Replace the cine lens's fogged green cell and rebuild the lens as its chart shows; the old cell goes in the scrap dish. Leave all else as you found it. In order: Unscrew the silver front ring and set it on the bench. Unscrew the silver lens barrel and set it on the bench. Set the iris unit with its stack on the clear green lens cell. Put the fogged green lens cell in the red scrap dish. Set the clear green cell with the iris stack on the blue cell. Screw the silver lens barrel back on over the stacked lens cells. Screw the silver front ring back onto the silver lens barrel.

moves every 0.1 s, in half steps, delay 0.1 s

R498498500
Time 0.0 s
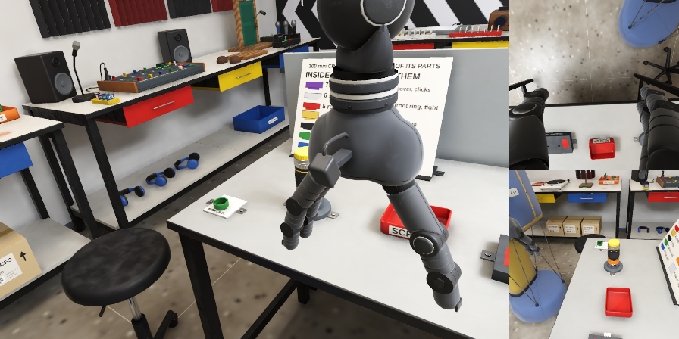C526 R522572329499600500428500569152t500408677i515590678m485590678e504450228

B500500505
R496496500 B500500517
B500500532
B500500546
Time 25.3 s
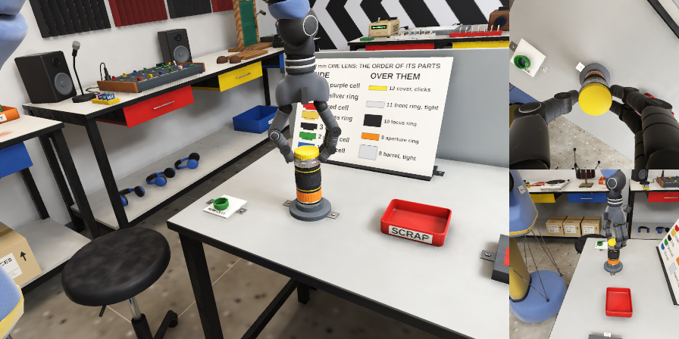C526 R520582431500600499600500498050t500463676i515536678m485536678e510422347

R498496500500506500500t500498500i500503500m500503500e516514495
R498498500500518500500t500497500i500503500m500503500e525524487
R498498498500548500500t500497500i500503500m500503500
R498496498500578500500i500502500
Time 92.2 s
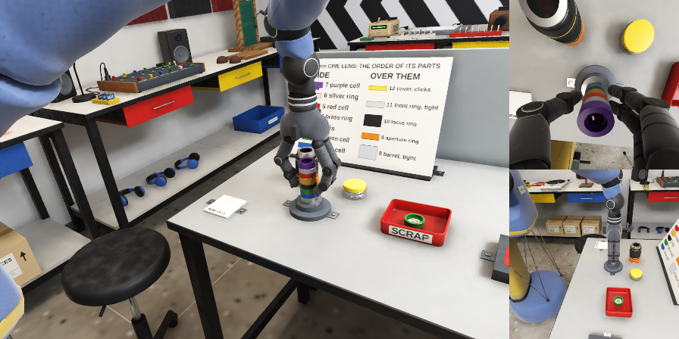C526 R519600431499600500583500445047t500465677i515535678m485534678e536459337

R498412500e487470479
R498400510498496500500m500501500e481460487
R499400526498492500500e476456507
R505430562498486500500e472458551
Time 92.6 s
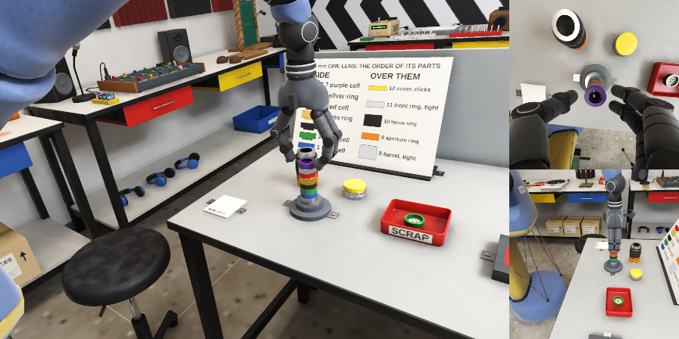C526 R520582432499600500584501446055t500460676i515538678m485538678e533452332

R510468596498480500500e468468595
R511500610498478500500e471484611
R510518602500478500500e476500603
R507530576502480500500e487514581
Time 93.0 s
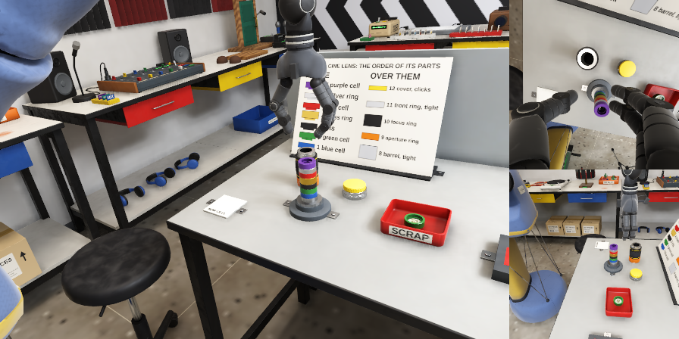C526 R522574450499600498590500457056t500460676i515538678m485538678e526445349

R506538550504486498500
R503538528504492498500
R498532512502496500500
R498518502502498500500
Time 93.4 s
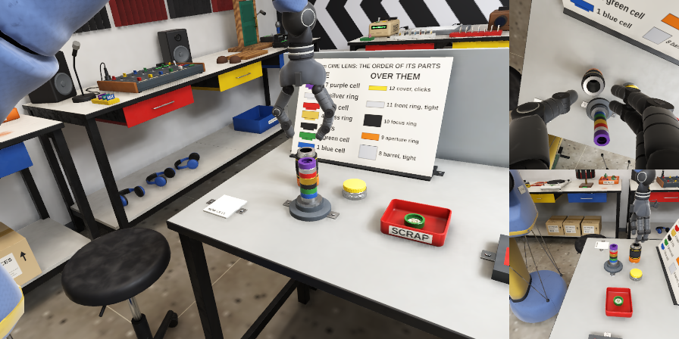C526 R524582463499600498595500468056t500460676i515538678m485538678e524447363

hold
hold
hold
R494514498i500499500
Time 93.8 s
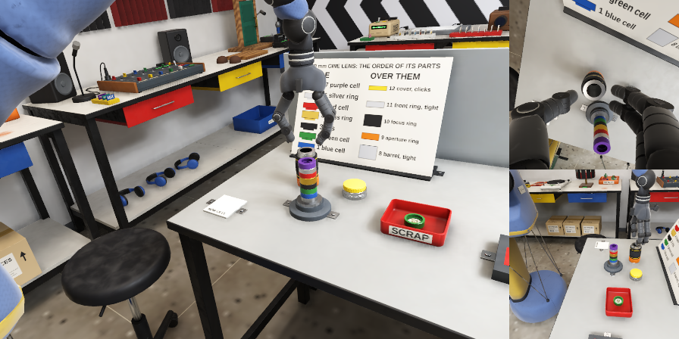C526 R524585463499600499595500469056t500460676i515538678m485538678e524448364

R494530498t500501500m500499500
R496536498
R496530498
R496518498
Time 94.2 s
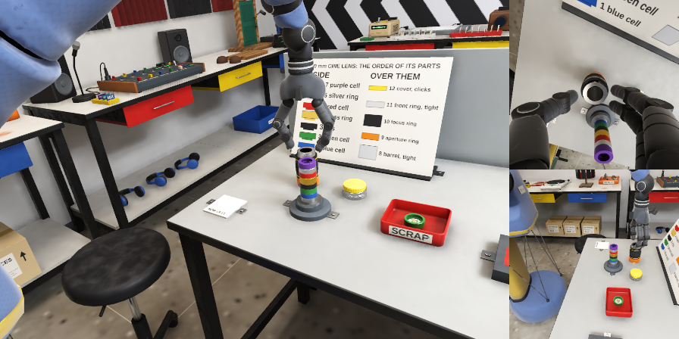C526 R523590463499600499595500469055t500461676i515538678m485538678e525451366

R498506498
hold
hold
hold
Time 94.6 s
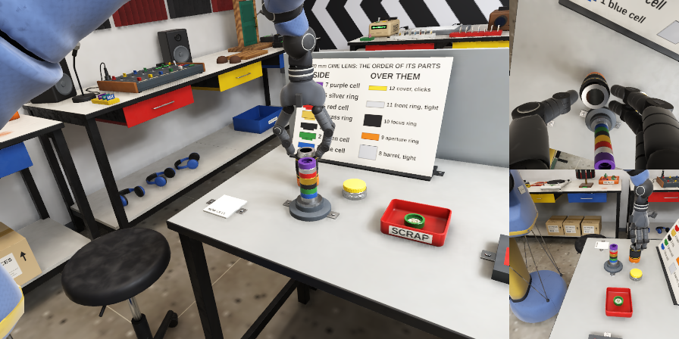C526 R523593463499600499595500469054t500461676i515538678m485538678e526452367

R498496500500496500500t500508500i500492500m500492500
R498496500500492500500t500512500i500488500m500488500
Rt500512500i500488500m500488500e504510504
Rt500501500i500499500m500499500
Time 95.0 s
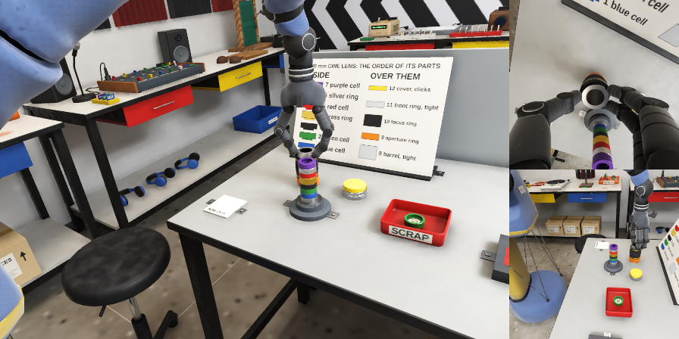C526 R523593463499600499596501472040t500468677i515531679m485530678e525452367

Rt500505498i500496498m500497498
Rt500511496i500492497m500494497
Rt500513496i500490497m500492497
R496494498t500514496i500488497m500490498
R498484498
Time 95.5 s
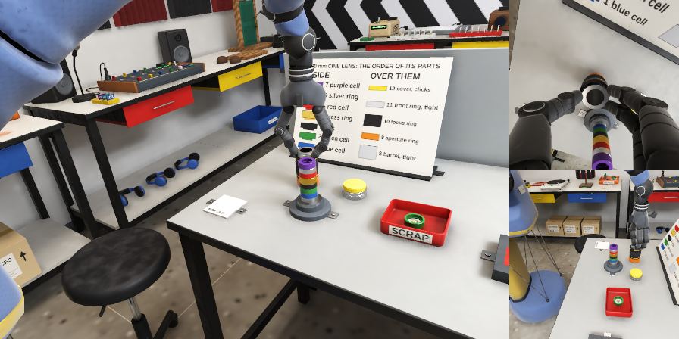C526 R523593463499600499596501472038t500469676i515530678m485530678e526452367

R498468498
R498450498500496500500
R496434496500494498500
R496422488500492498500
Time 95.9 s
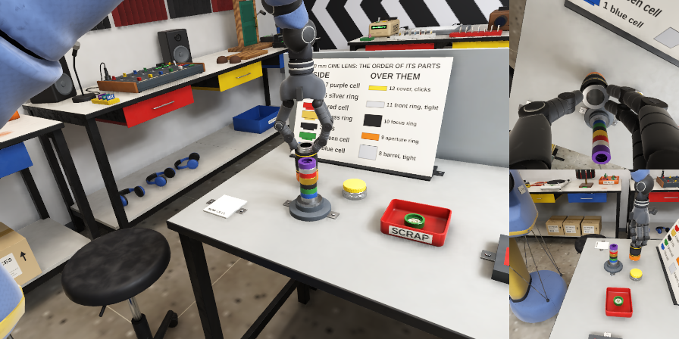C526 R523588463499600499596501473037t500470676i515530678m485529678e525449365

R495412480500490500500e491468466
R495410468500488500500e494470456
R494412456498488500500
R494422440498488500500
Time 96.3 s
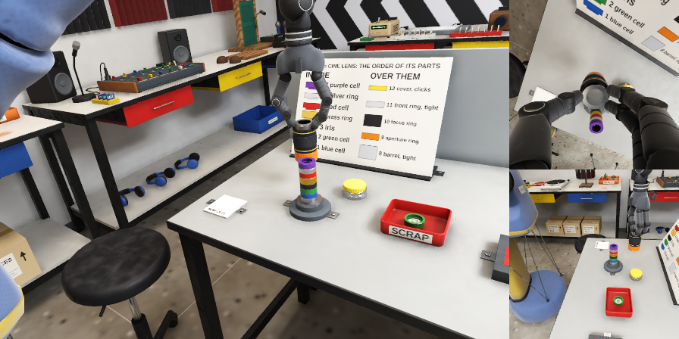C526 R523571459500600500598500480037t500470676i515530678m485529678e522441356

R491434426498488500500
R491452416498488500500
R489466416498490500500e511502421
R491480422498492500500e515510429
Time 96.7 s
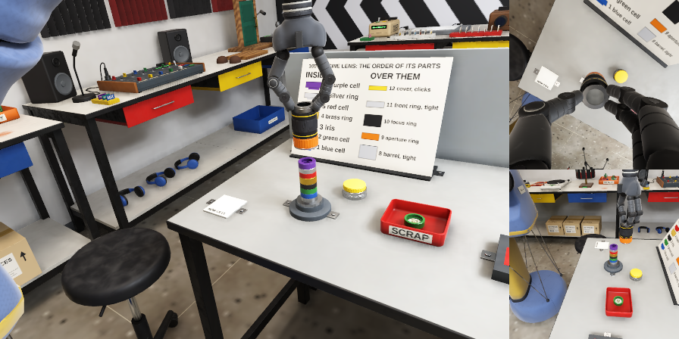C526 R521557444500600500599500489037t500470676i515530678m485529678e522434339

R491490434498492500500
R492502452
R495510470498498500500
R497506484
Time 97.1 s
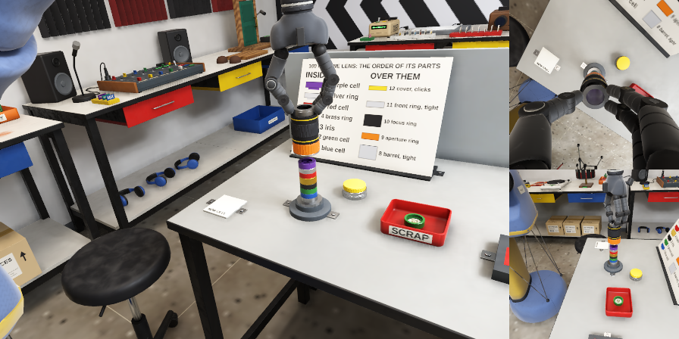C526 R520555430500600500600500495037t500470676i515530678m485529678e524436324

hold
R496494498498500500500
hold
hold
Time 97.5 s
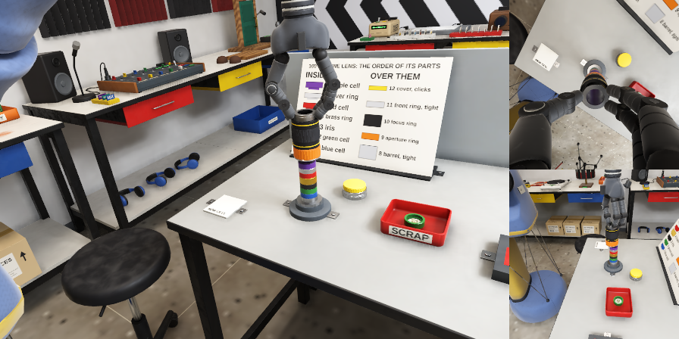C526 R520557428500600499600500495037t500470676i515530678m485529678e524437323

hold
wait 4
R498498502
R498500506
R498502508
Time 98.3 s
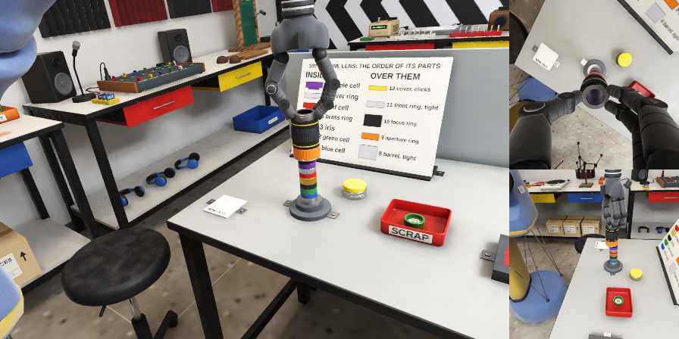C526 R520557428499600499600500495037t500470676i515530678m485529678e524437324

R496502508
R496504506
R496504506502500500500
R498504504
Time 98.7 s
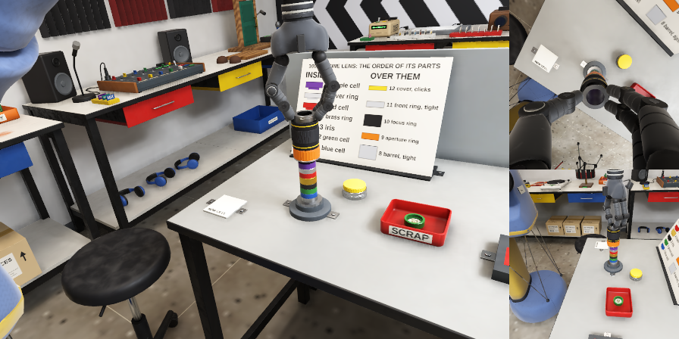C526 R520558430500600499600500495037t500470676i515530678m485529678e524437327

R498506502
R496506500
R496506498
R498506498
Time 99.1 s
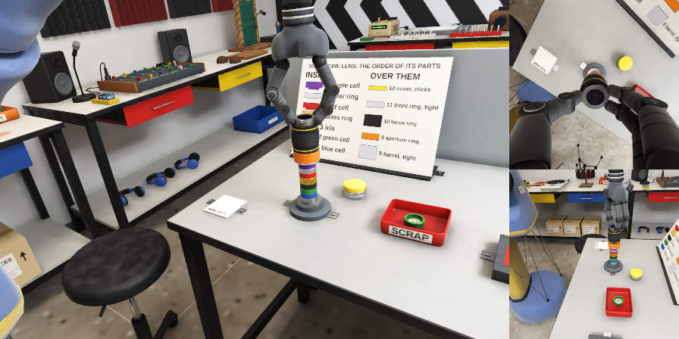C526 R520561431499600499600501495037t500470676i515530678m485529678e525438327

R498508498
hold
hold
hold
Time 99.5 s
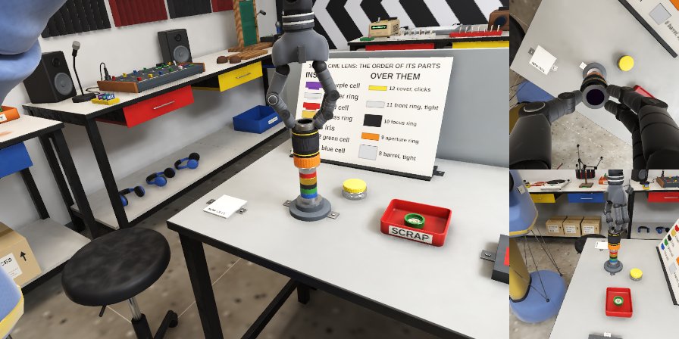C526 R520563431499600499600501495037t500470676i515530678m485529678e526439328

R496504498
R498514498
R498524498
R498530500
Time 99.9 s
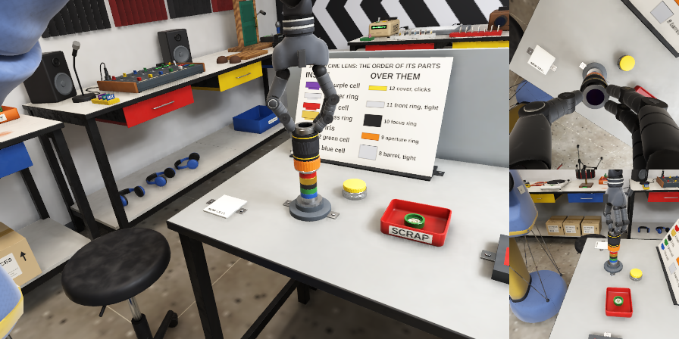C526 R520565431499600499600501495037t500470676i515530678m485529678e526439328

R498536500e516528511
R498540498
R498542498
R496540498
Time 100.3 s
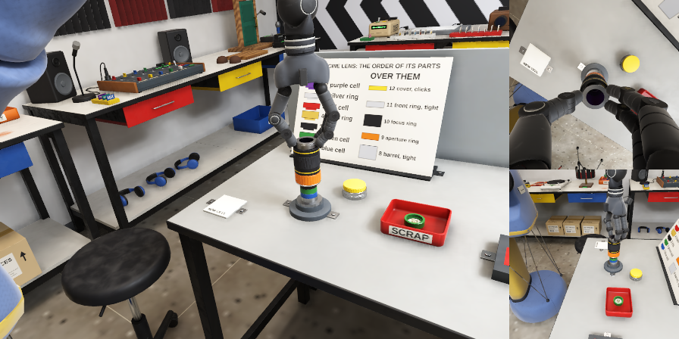C526 R520575431499600499600501495037t500470676i515530678m485529678e529444331

R496532498
R498526498
R498518498
R498512498
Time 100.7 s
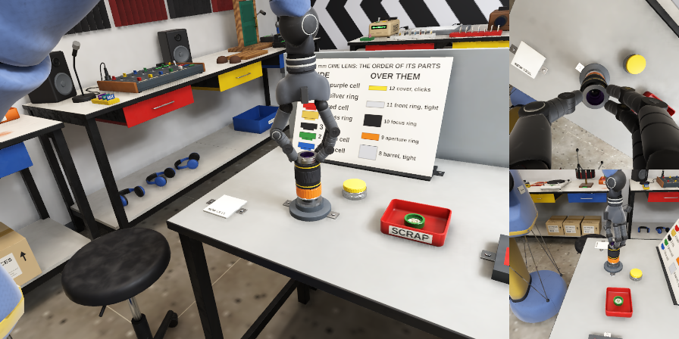C526 R520583431499600499600501495037t500470676i515530678m485529678e530447333

R496504498
R498500498500506500500
R498500500500540500500
R498500500500578500500e516528495
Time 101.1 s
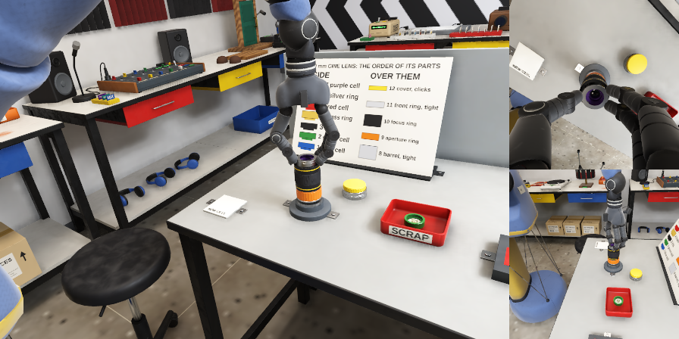C526 R520584431500600499599500489037t500469676i515529678m485529678e531448334

R498500500500594500500
R500500498500598500500
R500500500500598500500e514528495
R500498500500598500500
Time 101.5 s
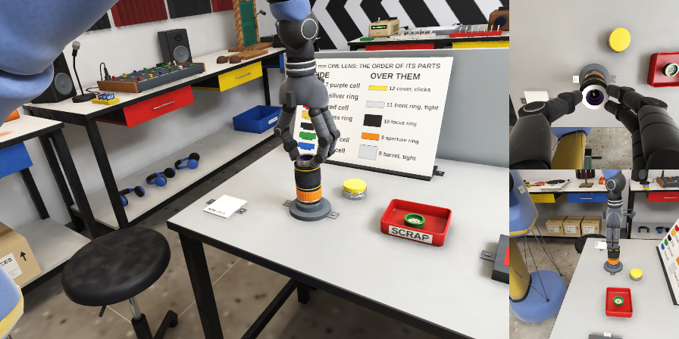C526 R520584431500600499569500428037t500469676i515529678m485529678e533452333

R500498498500598500500
R500500498500598500500e514528495
R500498498500598500500
R500498498500598500500
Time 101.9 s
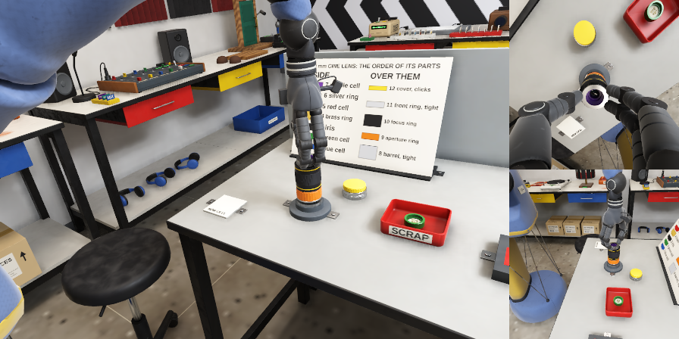C526 R520584431499600499503499400037t500469676i515529678m485529678e535456332

R500498498500598500500e512524498
R500498498500596500500
R500498496500596500500
R500498496500596498500e508520498
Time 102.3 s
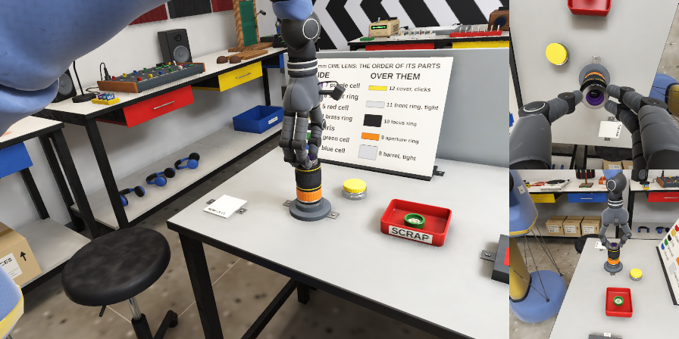C526 R520584431499600500436499424037t500469676i515529678m485529678e537460330

R500498496498596498500
R500498496500596500500i500490498m500489497
R500498496500596500500e510524496
R500498496500598500500
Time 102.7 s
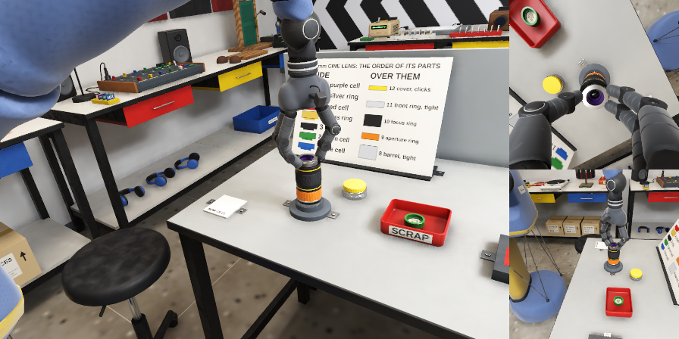C526 R520584431499600500401499486037t500469676i515529678m485529678e539463329

R498498496500598500500
R498498496498596500500e506518504
R498498496498596500500
R498498496500596498500
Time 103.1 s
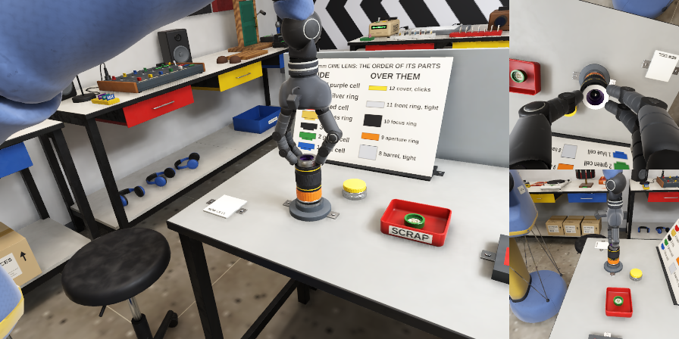C526 R521584431499600499417499556037t500470676i515530678m485530678e540467329

R496498496500596498500e506516500
R496498498498596500500
R498498498498596500500
R498498498500596500500e504516502
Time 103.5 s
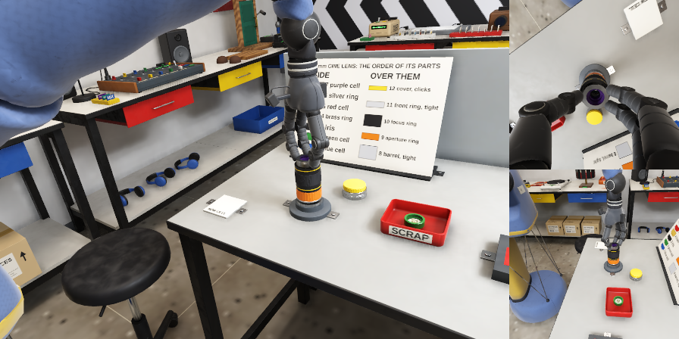C526 R520584431499600499476500597037t500470676i515530678m485530678e541469328

R498498498500596500500
R498498498500568500500
hold
hold
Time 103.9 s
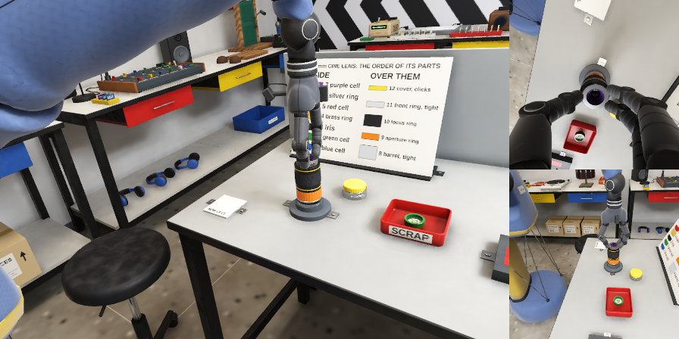C526 R520584430499600500533500594037t500470676i515530678m485530678e542471328

R498498498498504500500t500511497m500490497
R496498498498508500500t500505499i500495499m500495499
Rt500499500i500501500m500501500e498494504
Rt500498500i500502500m500502500
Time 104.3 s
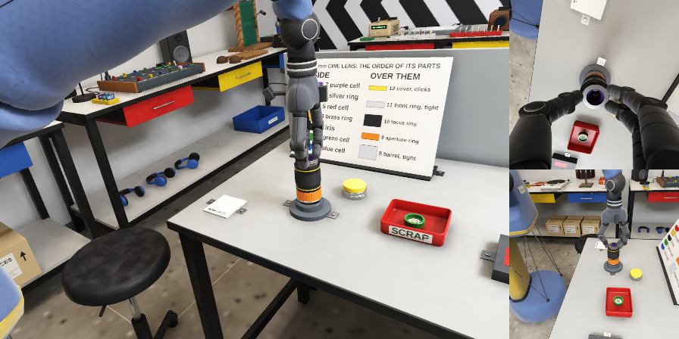C526 R520584431499600499537501593038t500469677i515530678m485530678e542470328

R498498498500494500500t500497500i500503500m500503500e496492502
R498498500500482500500t500496500i500504500m500504500e492480504
R498496500500452500500t500496500i500504500m500504500e488470506
R498494500500422500500
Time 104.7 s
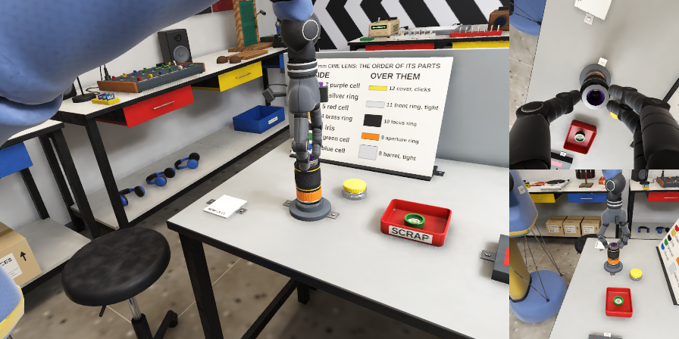C526 R520584431499600499526501596046t500465677i515534678m485534678e540467329

R498496498500410500500i500501500
R498496500502406500500
R500498500502404500500i500499500e498494500
R500496500500404500500
